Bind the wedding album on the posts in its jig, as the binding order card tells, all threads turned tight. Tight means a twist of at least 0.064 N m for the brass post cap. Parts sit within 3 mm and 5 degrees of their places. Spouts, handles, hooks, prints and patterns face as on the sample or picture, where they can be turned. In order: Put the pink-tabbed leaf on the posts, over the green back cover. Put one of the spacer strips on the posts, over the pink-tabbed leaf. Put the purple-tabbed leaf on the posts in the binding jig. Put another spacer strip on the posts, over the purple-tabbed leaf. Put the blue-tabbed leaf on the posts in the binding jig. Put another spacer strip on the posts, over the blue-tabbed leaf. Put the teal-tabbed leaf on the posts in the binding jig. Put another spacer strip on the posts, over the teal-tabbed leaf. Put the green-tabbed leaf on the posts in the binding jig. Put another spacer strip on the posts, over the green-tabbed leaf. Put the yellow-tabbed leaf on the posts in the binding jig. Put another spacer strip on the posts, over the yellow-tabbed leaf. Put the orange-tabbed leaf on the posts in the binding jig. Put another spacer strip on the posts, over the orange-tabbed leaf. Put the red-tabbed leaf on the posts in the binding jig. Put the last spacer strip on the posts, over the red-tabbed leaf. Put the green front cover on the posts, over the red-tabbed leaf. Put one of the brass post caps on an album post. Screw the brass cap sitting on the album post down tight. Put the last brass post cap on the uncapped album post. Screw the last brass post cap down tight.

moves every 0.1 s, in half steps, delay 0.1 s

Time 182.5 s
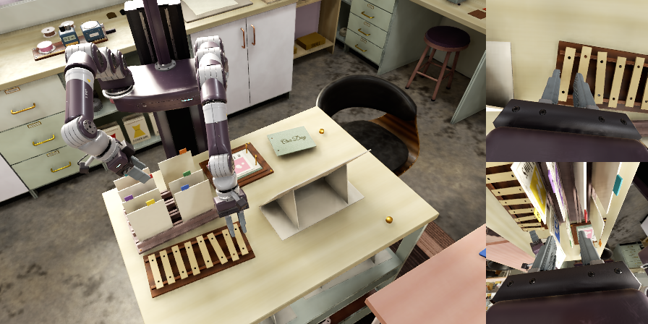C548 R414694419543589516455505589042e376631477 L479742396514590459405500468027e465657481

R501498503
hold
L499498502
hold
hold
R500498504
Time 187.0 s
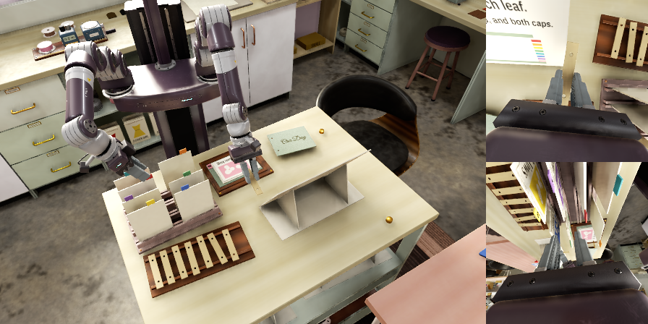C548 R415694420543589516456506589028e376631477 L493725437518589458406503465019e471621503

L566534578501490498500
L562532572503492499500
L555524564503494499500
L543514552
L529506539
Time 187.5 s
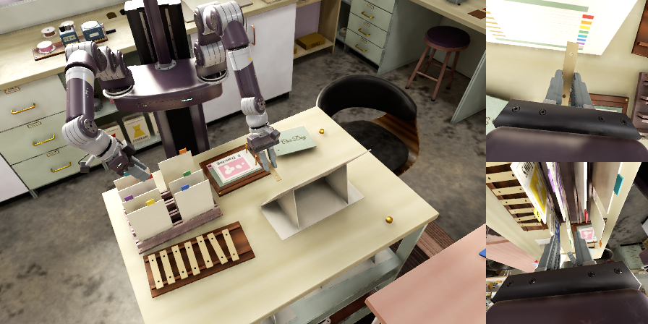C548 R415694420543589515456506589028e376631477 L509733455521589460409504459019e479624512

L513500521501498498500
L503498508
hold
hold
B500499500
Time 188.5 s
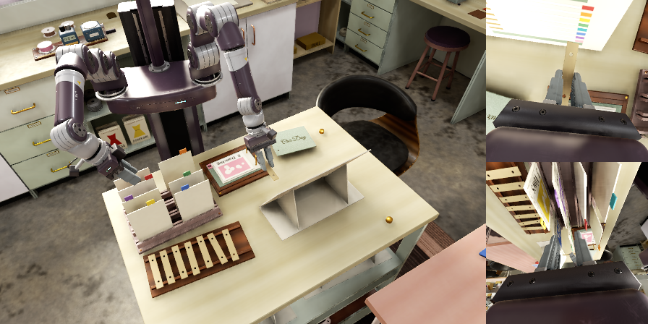C548 R406694415543589516455506589028e368631473 L503733454522589461409504458019e473624512

B508472501
hold
hold
hold
hold
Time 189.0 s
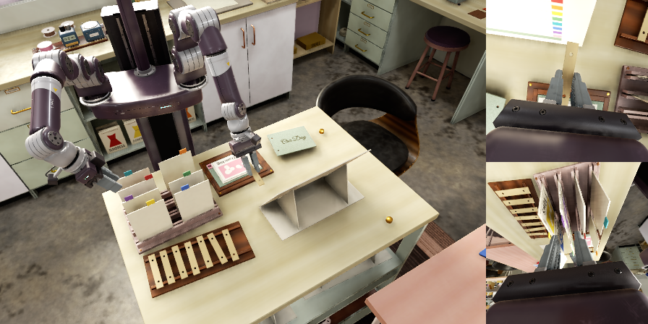C548 R397694411543589516455506589028e358631469 L494733450522589461409504458019e462625507

hold
hold
hold
hold
hold
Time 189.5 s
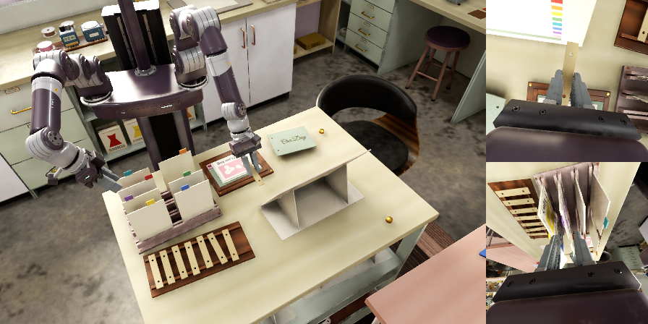C548 R396694411543589516455506589028e358631468 L493733450522589461409504458019e462625507

hold
R502512501 L492498518
R505526498 L486496537
R509530500500498500500 L480490559499498502500
R510528502 L475490576501496503500
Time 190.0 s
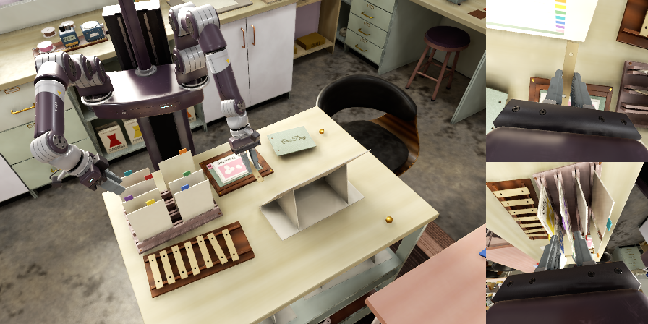C548 R398698411543589516455506589028e358632468 L492733455522589461409504458019e461624510

R506528501500498500500 L473488589500496504500
R502524501 L477490595500496504500
R497516501 L482494590500494504500
L487502578
L492516551501498503500e498502519
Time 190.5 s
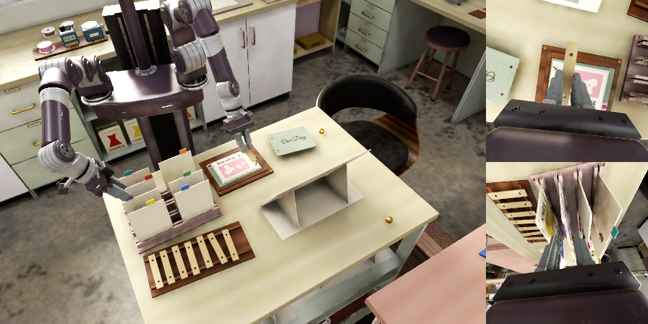C548 R399704410543589517454505588028e359636466 L487731477521589461411501454019e454620528

L497526527e508510497
L500518511e509508491
L498506504e502504496
Le498500499
R498498504
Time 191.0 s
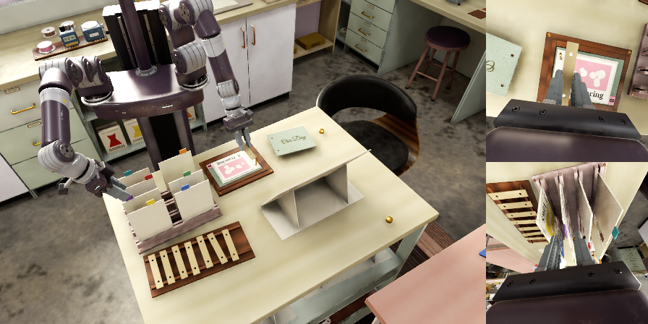C548 R399704410543589517454506588028e359636466 L487735482521590461412500453019e454622530

hold
hold
hold
L498500499
R498498499
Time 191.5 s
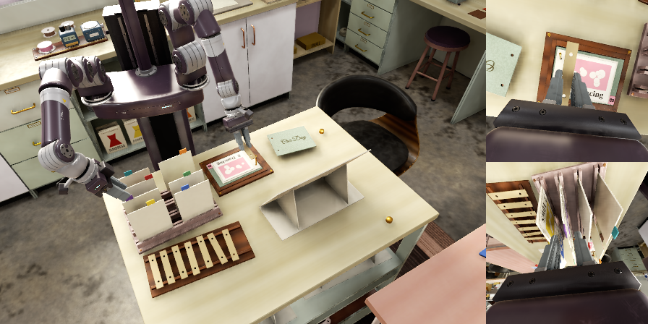C548 R399704410543589517454506588028e359636466 L487735482521590461412500453019e454622530

hold
hold
hold
R498500504 L501498503
R499504502 L505500504
R499508502 L508500508
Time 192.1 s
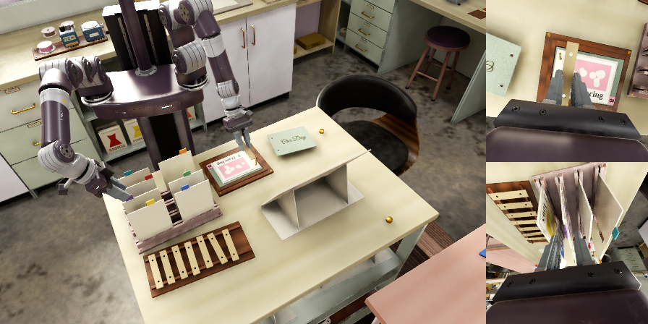C548 R399704410543589517454506588028e359636465 L487735482521590461412500453019e454622530

R501510503 L510500507
R501508503 L510498507
R499508502 L510498507
R499508502 L509500509
R499508502 L509500509
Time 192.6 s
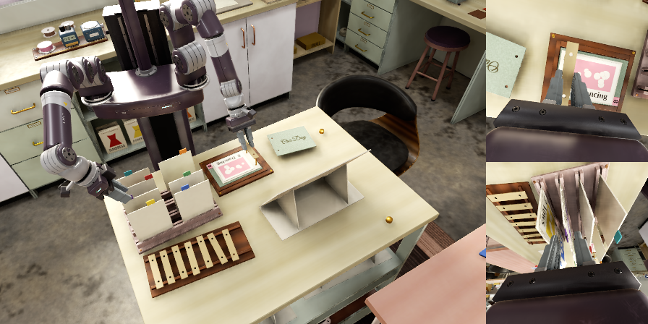C548 R399707410543589517454506588028e360638465 L490735483521590461412500453019e457622529

R499508502 L506504505
R499510502 L503508503
R499510502 L501510503
R499510502 L499510502
R499508502 L499508502
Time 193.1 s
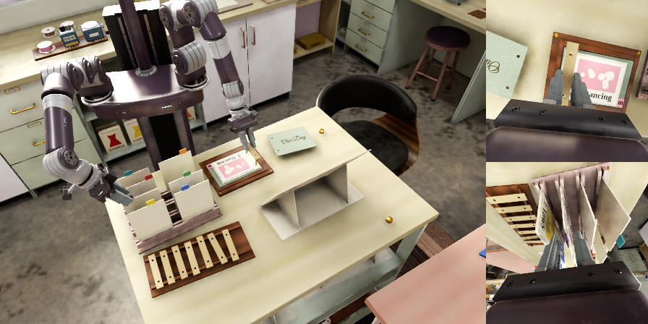C548 R400710410543589517454506588028e360639464 L491738483521590461412500453019e458624529

R499508502 L498510504
R499508502 L499510502
R499508502 L497510501
R499508502 L497508501
R497508501 L499508502
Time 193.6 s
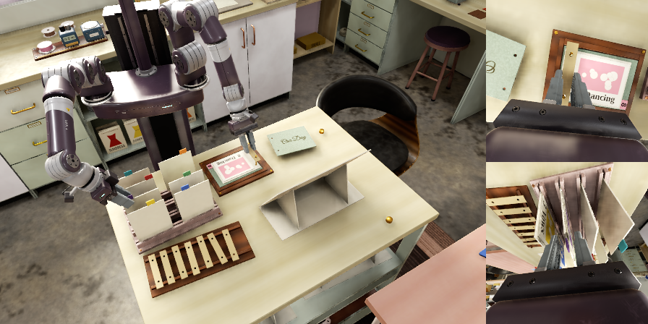C548 R400712410543589517454506588028e360640464 L491740484521590461412500453019e458627529

R497508501 L498510504
R499508502 L499510502
R499508502 L497510501
R499508502 L499510502
R499508502 L498510504
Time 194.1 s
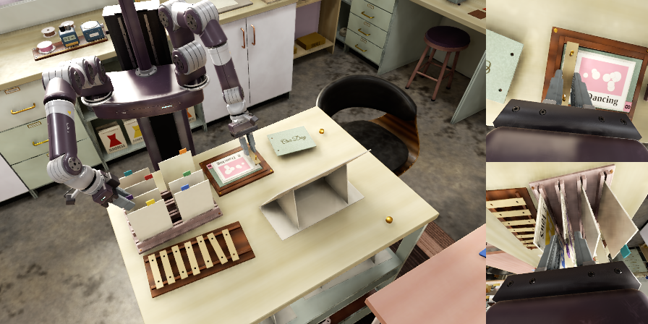C548 R400715409543589517454506588028e360641463 L491743484521590461412500453019e458629528

R499510502 L499510502
R499510502 L497510501
R499508502 L497510501
R499508502 L497510501
R497508501 L497510501
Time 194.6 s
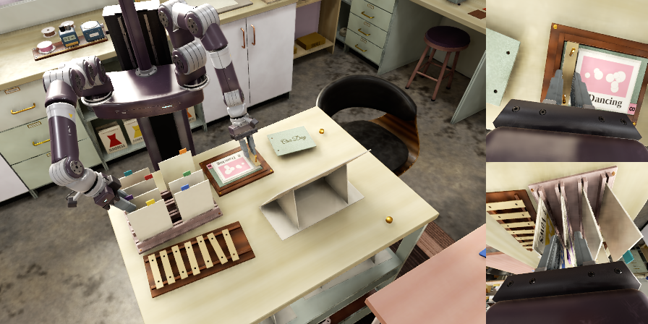C548 R400718409543589517454506588028e360643463 L491747484521590461412500453019e458633528

R497508501 L497510501
hold
hold
L499498502
hold
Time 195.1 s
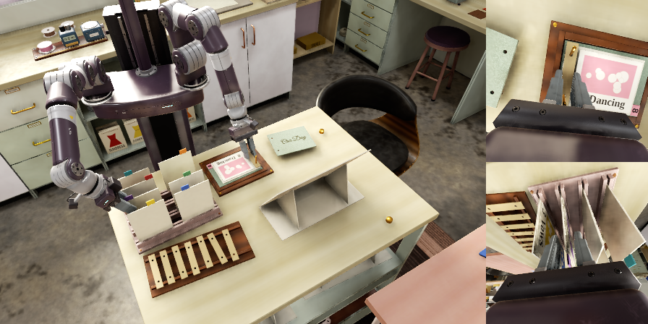C548 R400719409543589517454506588028e360643462 L491748484521590461412500453019e459634528

hold
hold
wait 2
R499498502500500500472 L497498501500500500511
hold
hold
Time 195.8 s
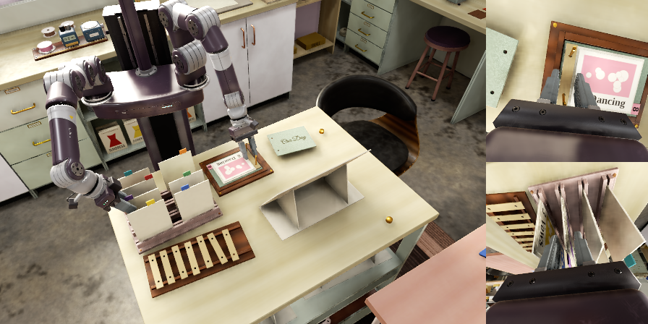C548 R400719409543589517454506588013e360643462 L491748483521590461412500453030e459634528

hold
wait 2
R497476503 L499480502
R496452505 L499458502
R495424506503502499500 L499434502
R497408507506508496500 L502424505
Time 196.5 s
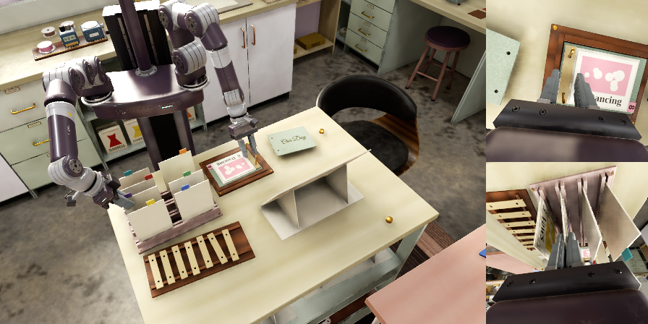C548 R400715409543589517454506589007e360641463 L491744483521590461412500453030e458630528

R497392507513516495500 L514430524501502503500
R496388509520522494500 L526450545500504504500
R496386509526526492500 L530480561
R498390510526528490500 L527502567
R501404518526528490500 L519510556
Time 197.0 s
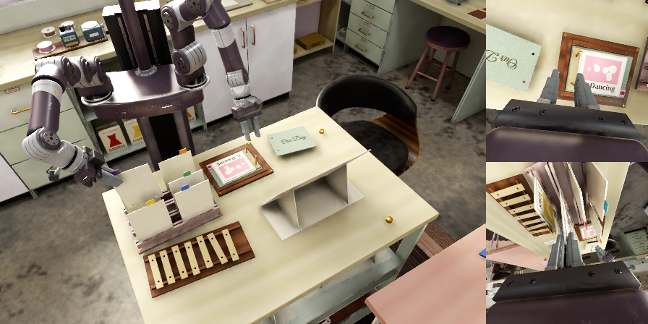C548 R399688411549584521468495595007e357635466 L495730491518590460411498455030e462615532

R506420525526526490500 L510510542501500498500
R518450539529524489500 L503506523
R526478549532524488500
R536498558532522488500
R538510563531520490500
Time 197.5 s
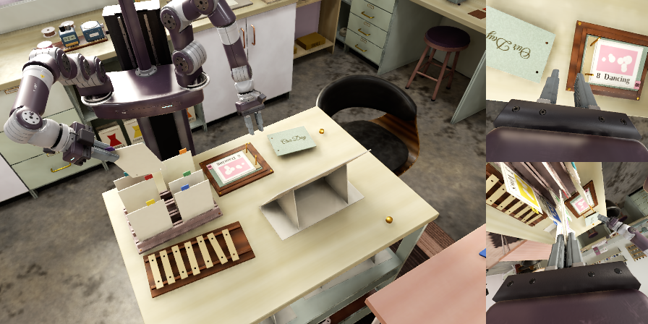C548 R402671419563573528489473596007e355628470 L498732500519590461411499455030e465616535

R541520566531520490500
R543526570532520488500
R545530571532520488500
R545534571532520488500
R546538573532520488500
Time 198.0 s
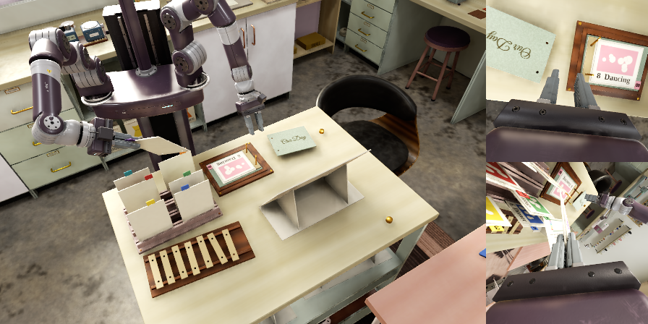C548 R414676435575557533502448585007e356619478 L498732500519590461411499455030e464616535

R546540573532518488500
R547542571532518488500
R548544570532518488500
R548544570532518488500
R546546569532520488500
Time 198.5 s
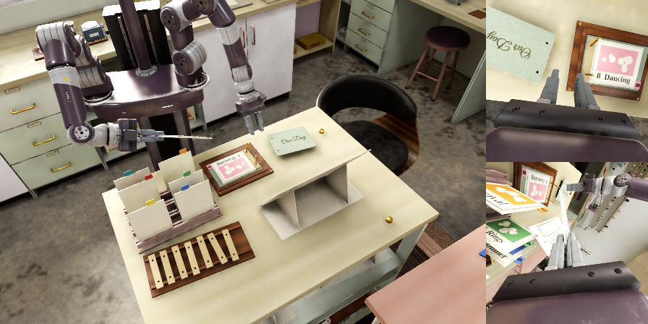C548 R428688454588536532508423563007e362619481 L498732500519590461411499455030e464616535

R545548566532520488500
R544550563531520490500
R546552560531520490500
R545556555532520488500
R544562544532520488500
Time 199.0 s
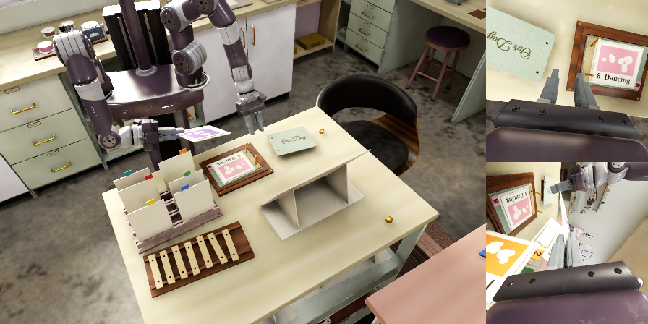C548 R441701470596518523508407537007e374629479 L498732500519590461411499455030e464616535

R541568527529522489500
R537576510530522492500
R535582496529522493500
R532582492524520495500
R530574496520518496500
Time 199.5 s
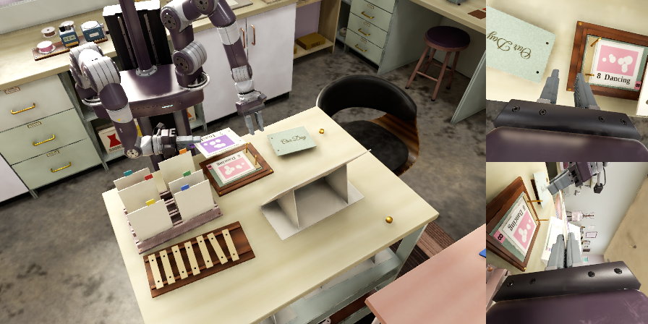C548 R451719473600505508504401509007e388651476 L498732500519590461411499455030e464616535

R527560503512512499500
R522542510504506500500
R511522509
hold
hold
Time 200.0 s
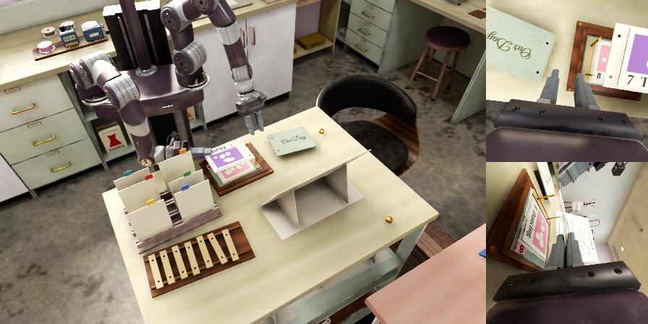C548 R457731474600503501503400502007e394661477 L498732500519590461411499455030e464616535

R497500501
R503500503
R520504513
R535508524501498498500
R528510521
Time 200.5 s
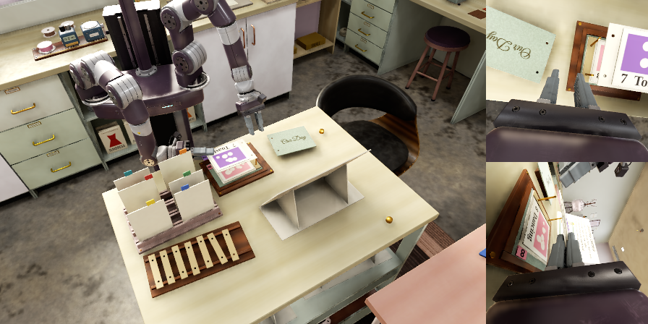C548 R462732476600503502503400502007e398663480 L498732500519590461411499455030e464616535

R509508509
R497510501
R496514500 L496498500
R497518501
R497516501
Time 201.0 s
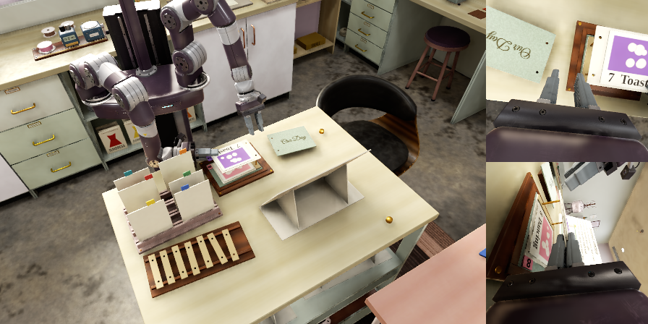C548 R463736477600502502502400501007e399667480 L498732500519590461411499455030e464616535

R497512503
R497508503
R498508504499502502500
R501508503498500504500
R499508502496500509500
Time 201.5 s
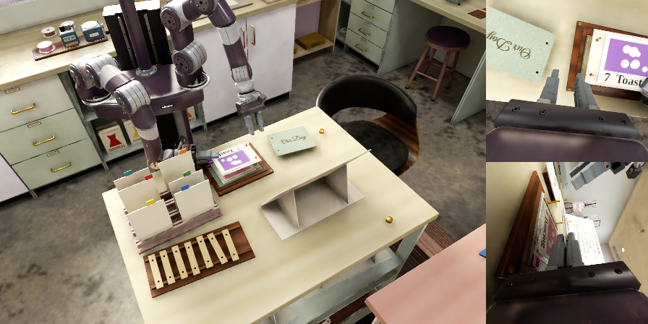C548 R463739477600503501503400502007e399669480 L498732500519590461411499455030e464616535

R499508502491500516500
R499510502489500519500
R501510503491500516500
R499506502493500510500
hold
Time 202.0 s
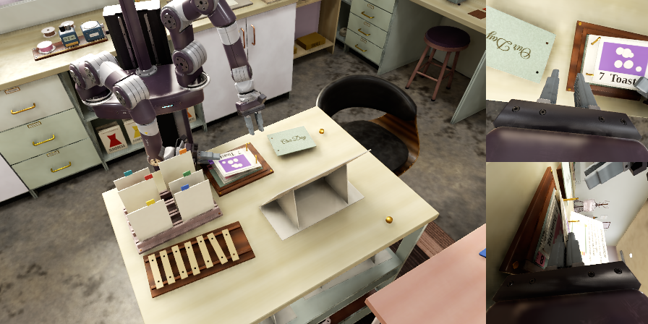C548 R464742477599516501516402509007e400665481 L498732500519590461411499455030e464616535

hold
hold
R499498502501500498527 L494498480501500498500
R495498502 L489496456
R478498501 L484490427500500496500
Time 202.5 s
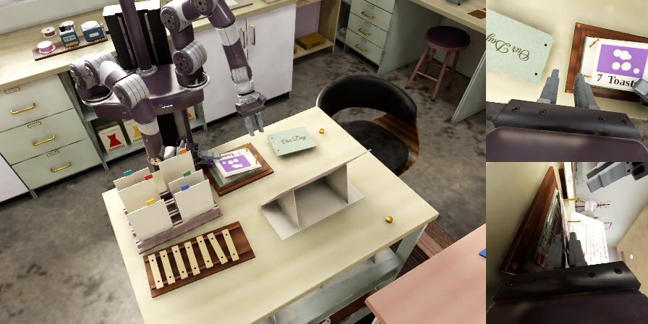C548 R464742477599516501516402509028e400664482 L497732497519590461411500455030e464616535

R459498499e486496478 L482486409501500494500
R447498501500500500500 L478482396501502494500
R443496501 L478480392501502494500
R443490501497496501500 L480480388499502493500
R445482502493494501500 L481480386500502491500
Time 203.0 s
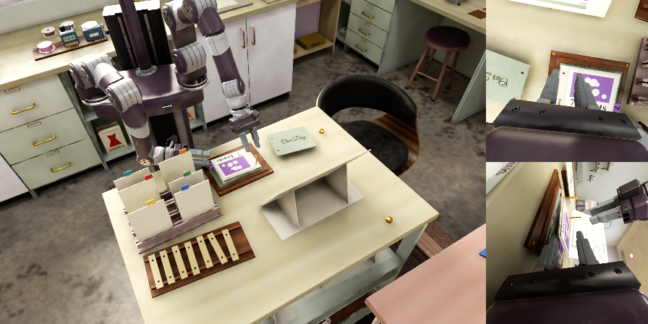C548 R452741477599517501517402509034e395664477 L493729472524590462411505456030e458618525

R452472499488490503500 L479480390499502493500
R462462496482484505500 L477480389498502495500
R469454495477480507500 L475482388498504495500
R472450494475480506500 L475486390499504497500
R472448494474480508500 L472488391498506499500e494526434
